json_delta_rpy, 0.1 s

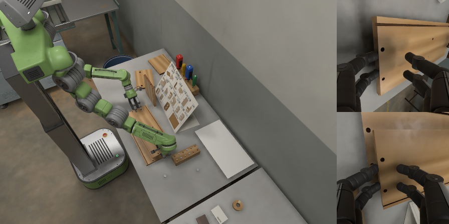R 369 -536 62, 3 36 -93, 7 93 36, 28, tips 18 -30 148, 18 14 144, -18 14 145, -18 -30 147. L 397 -172 63, -5 -65 -76, -5 -76 65, 44, tips 18 28 147, 18 -32 148, -18 -32 148, -18 28 147. Base. Camera 41 -1090 1389, 32 47 -82, 82 -57 0

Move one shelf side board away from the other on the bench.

{"right": {"position": {"x": 0.0, "y": -0.2, "z": 3.3}, "grip": 0.10}, "left": {"position": {"x": -0.7, "y": 0.5, "z": 3.0}, "grip": 0.23, "index": {"index_x": 0.0, "index_y": 1.2, "index_z": 0.0}}}
